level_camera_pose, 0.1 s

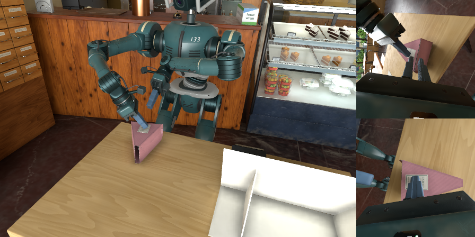R -112 505 794, 54 84 5, 10 -1 -99, 0. L -98 466 887, -33 62 -71, 7 76 64, 13. Base. Camera 602, 2 51 86, 100 -4 0
R472626449554584505510499401000 L476616472467562429507576564013 B500500500

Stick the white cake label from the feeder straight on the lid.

L475617472
